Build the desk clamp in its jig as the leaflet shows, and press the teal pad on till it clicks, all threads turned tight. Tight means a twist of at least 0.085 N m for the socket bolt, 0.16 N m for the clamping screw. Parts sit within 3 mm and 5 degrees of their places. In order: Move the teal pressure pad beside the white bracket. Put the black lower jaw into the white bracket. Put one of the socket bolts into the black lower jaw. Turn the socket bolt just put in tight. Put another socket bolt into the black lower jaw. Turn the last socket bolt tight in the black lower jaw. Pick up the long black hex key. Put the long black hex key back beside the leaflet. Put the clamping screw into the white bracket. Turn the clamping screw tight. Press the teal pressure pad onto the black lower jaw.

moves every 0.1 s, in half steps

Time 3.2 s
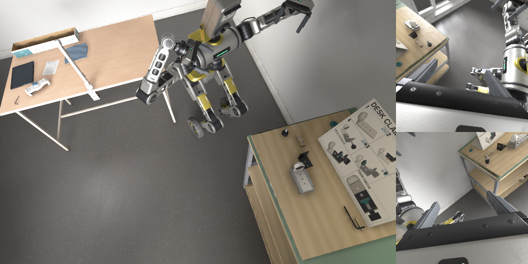C559 R491702465580559493479516403110e409726445 L581690498447565446431505573110e613712571

hold
B500500496
B501500485
B501500470
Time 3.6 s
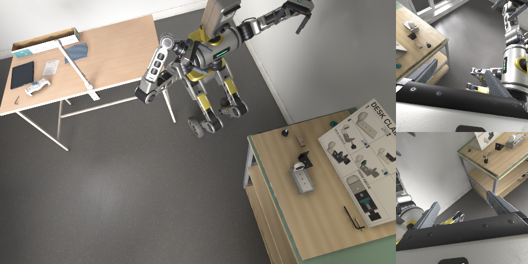C559 R489702465580559491477516404110e407726446 L580690495446565447433505575110e613712568

L499500498 B502500455
R498500501 B503500444
L499500498 B503500435
L499500498 B503500430
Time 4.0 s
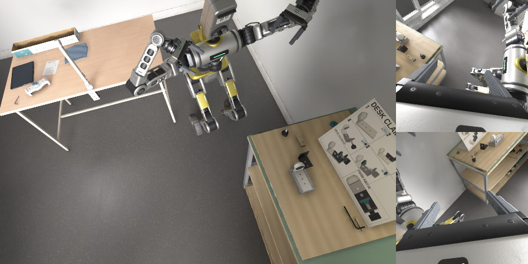C559 R476702465577559477460516410110e393726460 L570690479437565458447505585110e616711548

R498500501 B503500427
B503500428
B503499433
B503499441
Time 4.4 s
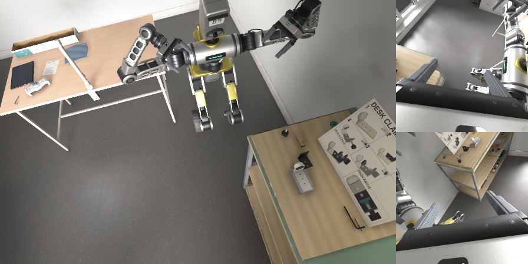C559 R460702469571559461443516420110e378726481 L555690463430565472466505594110e614711520

B502500452
B502500465
B501500479
R501500497 B503500491
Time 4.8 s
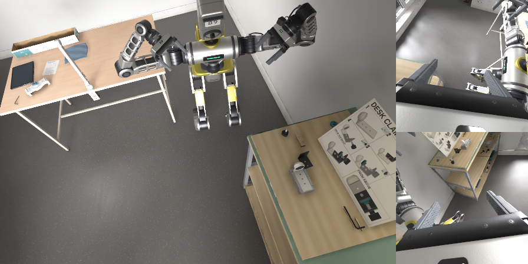C559 R453702472567559455435516425110e371726494 L547690457428565478475505597110e611711506

L503500501 B512500492
B526500483
B541499471
B552498464
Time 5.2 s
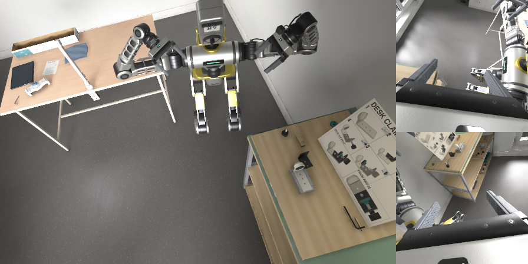C559 R450702461564559451431516430110e370726490 L543690441426565482481505598110e610712490

L497502497 B557498461
B557498460
B552498463
B543499470
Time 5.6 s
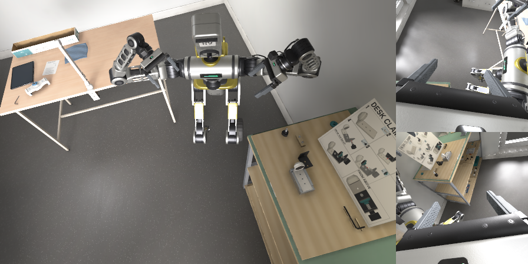C559 R441702443558559444423516438110e365726480 L532690412425565491492504600110e603711453

B529500480
B513500490
L502498505
hold
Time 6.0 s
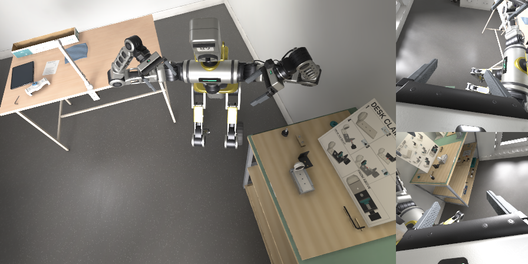C559 R439702439557559443422516440110e363726477 L529690406425565493495505600110e600712440

hold
hold
hold
L514508502500492500460
